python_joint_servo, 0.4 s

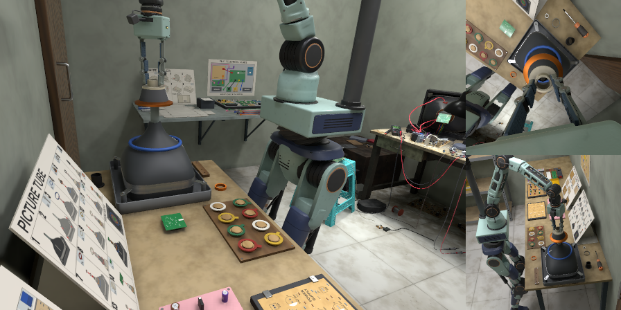R joints -5 23 -38 101 16 61 -92, 458 -198 373, 0 0 -100, 80 -60 0, 38. Torso joints 426. Base. Camera 674 794 480, -44 -83 -34, -89 45 6
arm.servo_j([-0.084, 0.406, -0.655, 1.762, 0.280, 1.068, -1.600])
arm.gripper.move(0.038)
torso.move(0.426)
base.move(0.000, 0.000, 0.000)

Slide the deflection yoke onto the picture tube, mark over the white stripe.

arm.servo_j([-0.052, 0.468, -0.613, 1.826, 0.327, 0.950, -1.635])
arm.gripper.move(0.027)
